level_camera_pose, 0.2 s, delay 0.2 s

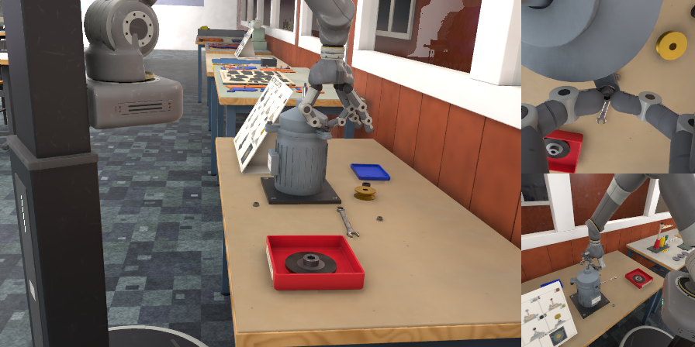R 183 278 1282, 0 100 0, 96 0 27, 6, tips 0 -16 158, 30 106 172, 0 13 160, -30 108 169. Base. Camera 488, 1 31 95, 100 -4 0
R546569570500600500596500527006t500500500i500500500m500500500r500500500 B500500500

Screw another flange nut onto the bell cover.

R545569571500600500545500589000t500503499i500516488m500495498r500511492
